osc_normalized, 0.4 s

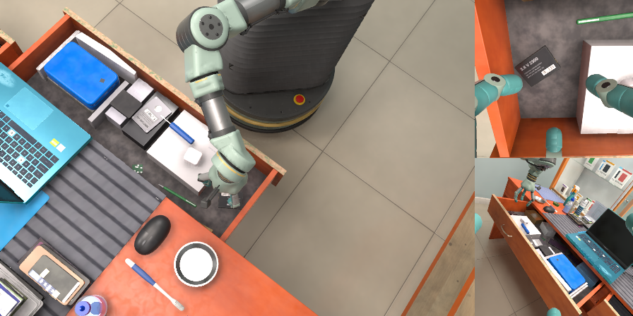R 452 -124 401, 2 99 -12, 100 -2 -2, 142, tips 0 -82 147, 71 41 147, -71 41 147. L 320 650 133, 1 -2 -100, 97 -26 2, 69, tips 0 43 147, 37 -22 147, -37 -21 147. Camera 437 941 1321, -13 -29 -95, -99 14 9

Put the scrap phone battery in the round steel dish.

[0.000, 0.000, 0.000, 0.000, 0.000, 0.000, -1.00, 0.000, 0.000, 0.000, 0.000, 0.000, 0.000, 0.000, 0.000, 0.000, 0.004, 0.035, -0.028, 0.023, 0.009, -0.066, 0.02, 0.000, 0.000, 0.000, 0.000, 0.000, 0.000, 0.000, 0.000, 0.000]
